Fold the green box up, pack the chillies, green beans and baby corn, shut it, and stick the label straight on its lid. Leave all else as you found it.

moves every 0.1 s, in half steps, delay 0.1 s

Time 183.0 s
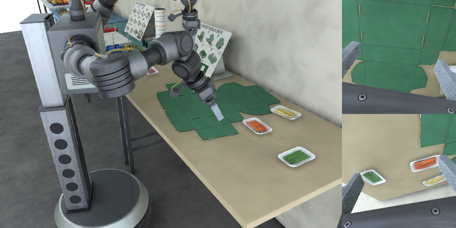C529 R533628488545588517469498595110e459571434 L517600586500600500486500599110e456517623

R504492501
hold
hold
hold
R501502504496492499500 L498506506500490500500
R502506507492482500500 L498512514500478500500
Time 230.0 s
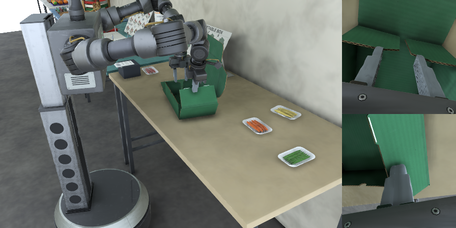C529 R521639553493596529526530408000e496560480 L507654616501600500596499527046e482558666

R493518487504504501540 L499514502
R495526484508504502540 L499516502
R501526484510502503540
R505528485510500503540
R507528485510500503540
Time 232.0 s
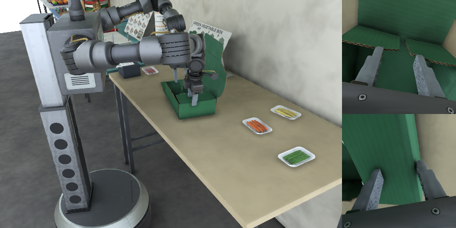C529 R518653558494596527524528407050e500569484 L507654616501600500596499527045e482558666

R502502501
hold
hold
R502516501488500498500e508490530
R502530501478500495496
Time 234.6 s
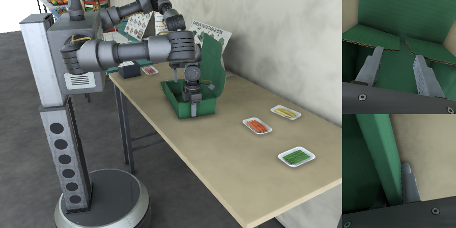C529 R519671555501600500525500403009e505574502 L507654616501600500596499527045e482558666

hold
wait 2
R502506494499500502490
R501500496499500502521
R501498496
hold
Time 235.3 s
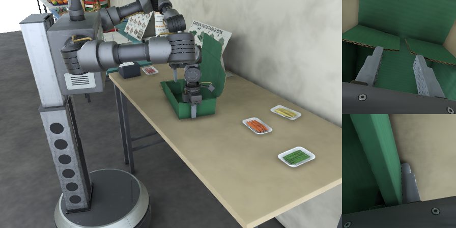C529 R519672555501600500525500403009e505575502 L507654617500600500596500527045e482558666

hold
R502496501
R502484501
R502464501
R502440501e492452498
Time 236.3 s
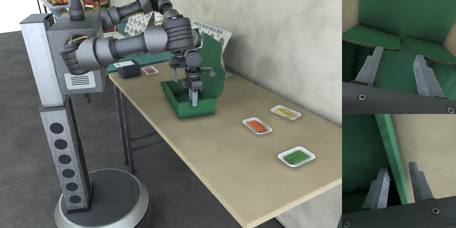C529 R519653554501600500525500403030e503561499 L507654616500600500596500527045e482558666

R507524483
R504532493
R503530497
R503528497
R503522497
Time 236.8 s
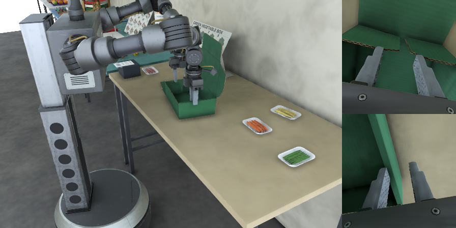C529 R520652551500600501525501403030e502561497 L507654617500600500596499527045e482559666

R503516497
hold
hold
R503516497 L498494508500504500460
L497476518500512500460e486472517
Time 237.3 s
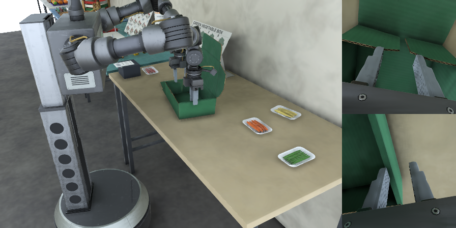C529 R520652551500600501525501403030e502561496 L507654617500600500596500527045e482559666

L492470531500524500460
L486478540500536500500
L481492542500542500500
L481496542500544500500
L481498542499542502500
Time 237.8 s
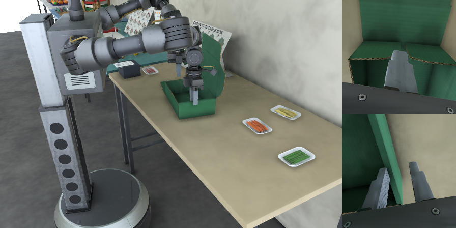C529 R520652551500600501525501403030e502561496 L504649624501600500600499506000e478553673

L481498542501542503500
L481498542502542501500
L481500542500544500500e478488537
L484504543498544499500e475488538
L486506544498544499500e477496541
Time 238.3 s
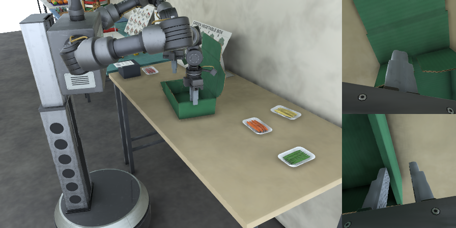C529 R520652551500600501525501403031e502561496 L498648634500600500596500471000e473551682

L489510543499542497500e476502545
L491514541497542497500e475506547
L493520542495542496500
L495522544495542496500
L495524542493542496500
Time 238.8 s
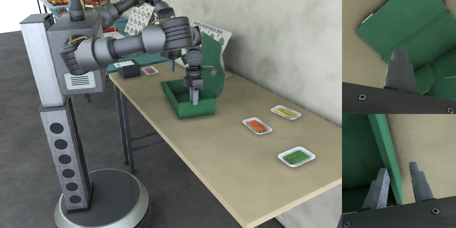C529 R520652551500600501525501403031e502561496 L495651644502600497579496439000e467551693

L497524543493542496500
L496524545494542494500
L497522543494542494500e466538556
L495524542494542494500e464542556
L497528543493542496500
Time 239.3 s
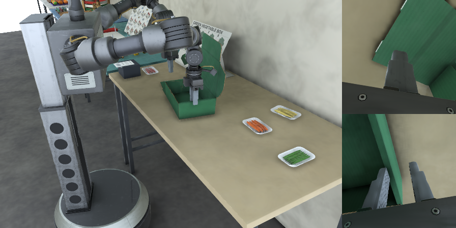C529 R520652551500600501525501403031e502561496 L493656655505599490553489416000e460557706

L498540541495540496500
L498550535497534497500e479554535
L500558519499522497500
L503558505
L506546495
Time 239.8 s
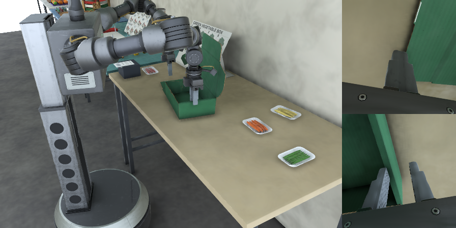C529 R520652551500600501525501403030e502561496 L492666664504599485526484405000e454569715

L507530492
L507516492
L504506493
L505502491
L505500489498500499500
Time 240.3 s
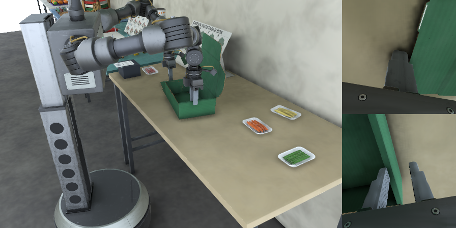C529 R520652551500600501525501403030e502561496 L493673662504599485525484404000e456573714

L506500487496500499500
L505496491494500498500
L505488491494500498500
L506480487494500498500
L507474483492500500500
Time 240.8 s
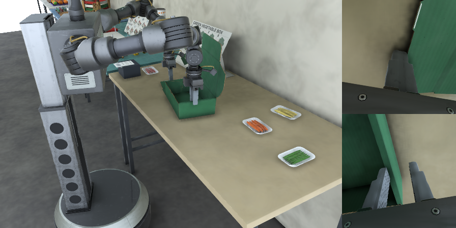C529 R520652551500600501525501403030e502561496 L493672661505598482525481405000e456574714

L507470477490500499500
L508464473
L510458468494500498500
L512450462
L513448458e509462484
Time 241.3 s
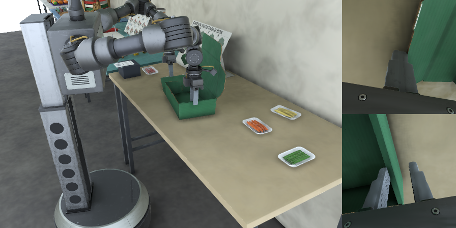C529 R520652551500600501525501403030e502561496 L494664657506597478524477406000e454570715

L512448455496500499500
L510454455494500498500
L510456455494500498500
L508456454494502498500
L509456450494502500500
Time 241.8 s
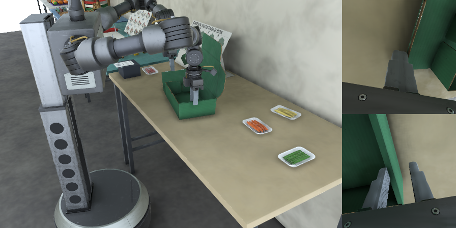C529 R520652551500600501525501403030e502561496 L496652648507596475524474407000e457563711

L507462450
L510466447
L512472443498500499500
L515478440
L515484440e530482457
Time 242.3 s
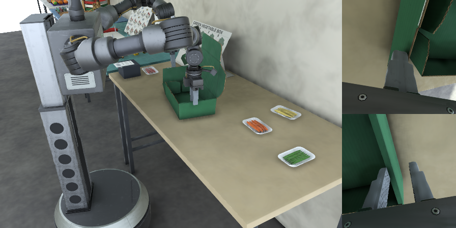C529 R520652551500600501525501403030e502561496 L498643636507596472524471407000e461557705

L515490440
L517494440
L517498440
L517502447
L511504464
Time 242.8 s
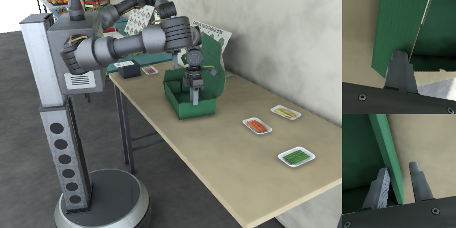C529 R520652551500600501525501403030e502561497 L501640622508596472524471407000e468555694

L507504483
L503502497
hold
hold
L498508508498498499522
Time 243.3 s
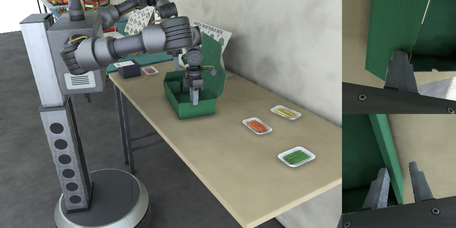C529 R520652551500600501525501403030e502561496 L502640617508596472524471407000e471555690

L495514517496498499540
L493522523492498500540
L495526522490500499540
L497530518490500499540
L498530514490500497540
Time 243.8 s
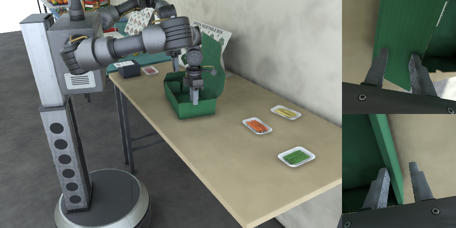C529 R520652551500600501525501403030e502561496 L501643621509594467524466409039e468559696

L498530512492500498538
L499530510492500498500
L501530503492500500500
L504528493492500500500e499524510
L505524489e504516499
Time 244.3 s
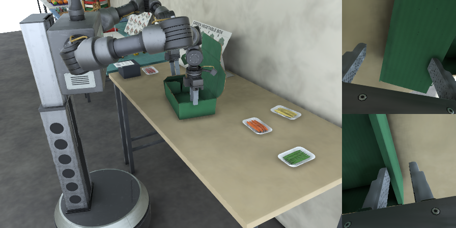C529 R520652551500600501525501403030e502561496 L500649624511591460524459412091e465567703

L506520487500500500484e509506492
L508512480506500502500
L510502469511500504470
L511498464516500503500
L511500464518500503486
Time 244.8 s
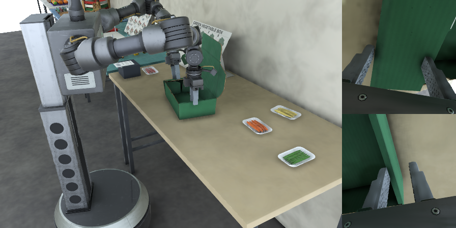C529 R520652551500600501525501403030e502561496 L501653620510591461524460412064e469568699

L513504466517500505500
L511504470515500505500
L508504481511500504500
hold
hold
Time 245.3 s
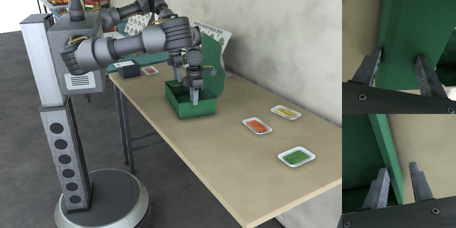C529 R520652551500600501525501403030e502561496 L503653613507596473525472407050e476563684

hold
L502516501510500503500
L502530501521500507495
L502544501531500508500
L501550503533500508489
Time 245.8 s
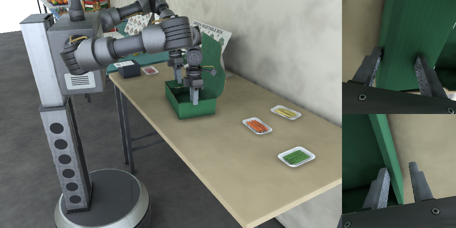C529 R520652551500600501525501403030e502561496 L503655613506598479525478406050e478563680

L500556506529500509500
L500560506521502507490
L500558508513500504492
L501552503
L501534503e505516491
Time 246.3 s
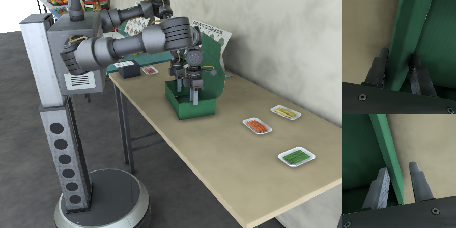C529 R520653551500600501525501403030e502562497 L503666614500600500526500403030e484567664

L501514503500500500468e501500496
L500502508e499496504
L498500512
L497498516
L498498514
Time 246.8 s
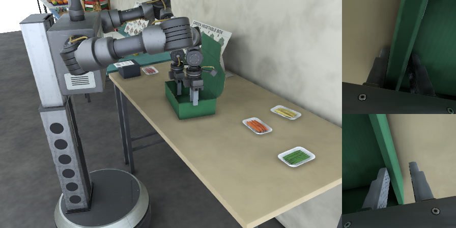C529 R520653551500600501525501403030e502562497 L503670615501600499526499403025e485569665

hold
hold
hold
hold
hold
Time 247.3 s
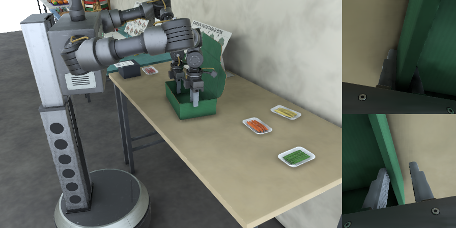C529 R520654551500600500525500403031e502562497 L503670616500600500526500403009e484568665

hold
L499508502500500500504
L499516502
L499526502
L499532504
L499530504
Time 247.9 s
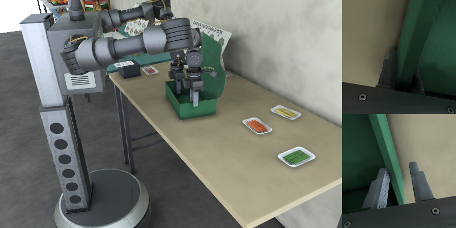C529 R520654551500600500525500403031e502562497 L503671616500600500526500403010e484569665

L499522504500500500504
hold
hold
hold
hold
L499506504502500501490
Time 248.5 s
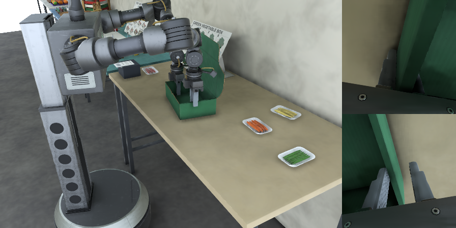C529 R520654551500600500525500403031e502562497 L503672616501600500526500403009e485570665

L499498502502500501521
hold
L499496502
L498498499
L498496499
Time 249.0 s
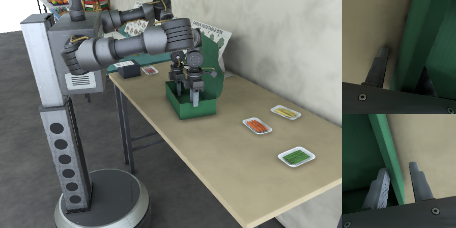C529 R520654551500600500525500403030e502562497 L502672617500600501526501403030e485570665

L500484500
L500464500
L500438500
L498420499
L499410502e480432511
